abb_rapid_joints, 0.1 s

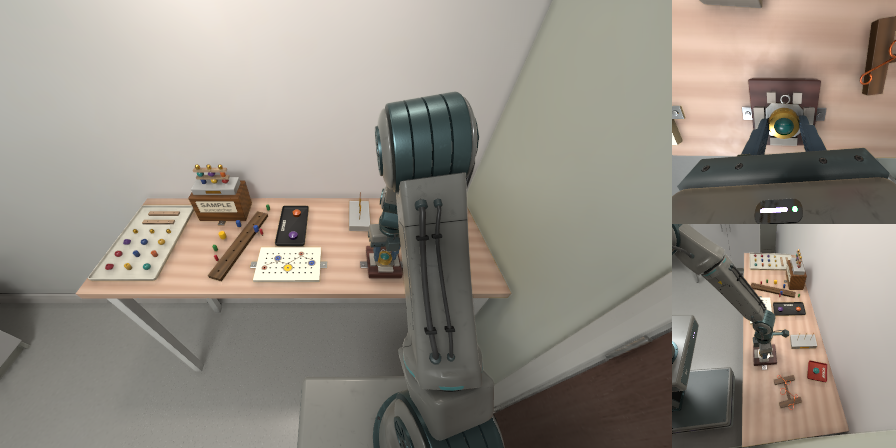R joints -17 31 -20 118 19 34 158, 501 1 47, 0 0 -100, 10 -99 0, 43. Torso joints 532. Head 0 46. Camera 4 150 695, 70 0 -72, 0 -100 0
MoveAbsJ [-16.6,31.0,-20.1,117.8,18.7,34.3,157.8], vmax, fine, tool0;
g_MoveTo 42.9;
Set_torso [532.0];
Set_head [-0.1,45.7];

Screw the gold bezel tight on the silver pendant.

MoveAbsJ [-20.8,32.0,-25.1,117.8,22.9,34.9,162.7], vmax, fine, tool0;
g_MoveTo 55.9;
Set_head [-0.2,45.7];
